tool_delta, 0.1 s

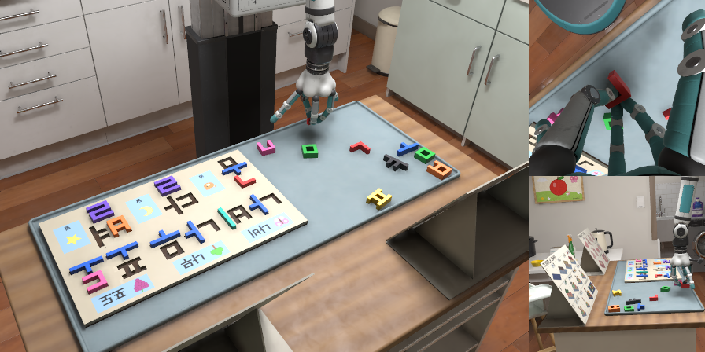R 148 834 1246, 0 100 0, 54 0 -84, 10, tips 0 -12 147, 106 -35 134, 8 11 147, -8 11 147, -109 -35 133. Base. Camera 1698, 1 65 76, 100 -1 0

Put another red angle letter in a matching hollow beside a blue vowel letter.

R460531491500500474490t500503499i499500500m499498499r501498499l500500500 B500500500
